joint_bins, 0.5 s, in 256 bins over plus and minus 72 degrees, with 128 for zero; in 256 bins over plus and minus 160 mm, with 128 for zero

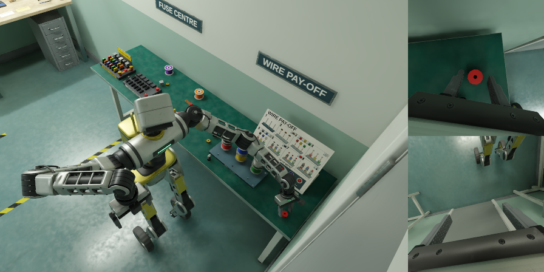R joints -4 128 40 111 -42 102 -138, 296 -274 437, 0 0 -100, 0 100 0, 110. L joints 62 36 -60 47 -109 64 -15, 628 349 35, 32 -12 -94, -33 -94 0, 51. Torso joints 428. Base. Camera 712 -396 1315, -44 47 -77, 70 72 4

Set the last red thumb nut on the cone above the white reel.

128 128 128 128 128 128 128 255 127 126 127 124 127 125 126 118 128 128 128 128
